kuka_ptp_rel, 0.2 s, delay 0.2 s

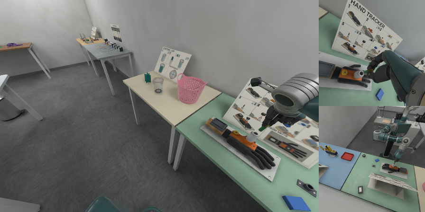R joints 96 46 -85 102 58 -98 86, 598 -198 1000, 0 -1 -100, 81 -58 1, 4, tips 15 36 124, 23 51 124, 7 58 126, -10 43 56, -22 41 51. Torso joints 617. Base. Camera 127 41 1346, 65 39 -66, 51 -86 0

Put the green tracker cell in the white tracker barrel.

PTP_REL {A1 -0.24, A2 -0.02, A3 -0.08, A4 -0.08, A5 -0.22, A6 0.21, A7 0.04}
GRIP(0.0)
SET_index({index_x 1.0, index_y 0.3, index_z 0.6})
